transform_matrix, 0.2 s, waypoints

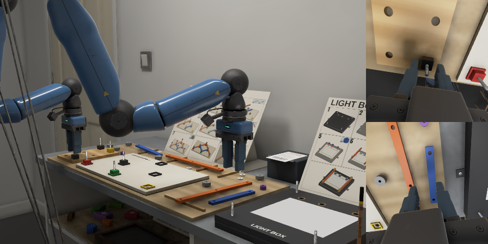R 451 -440 933, 0 0 -100, 0 -100 0, 32. L 314 223 890, 0 0 -100, -1 -100 0, 32. Base. Camera -429 -1256 1248, 64 75 -16, 76 -65 -1
right matrix: 1.000 0.000 -0.003 0.451 0.000 -1.000 0.000 -0.440 -0.003 0.000 -1.000 0.933; gripper: 0.032
left matrix: 1.000 -0.007 0.000 0.314 -0.007 -1.000 0.004 0.223 0.000 -0.004 -1.000 0.890; gripper: 0.032
base: 0.000 0.000 0.000

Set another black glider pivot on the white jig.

right gripper: 0.033
left matrix: 1.000 -0.007 0.003 0.314 -0.007 -1.000 0.004 0.223 0.003 -0.004 -1.000 0.876
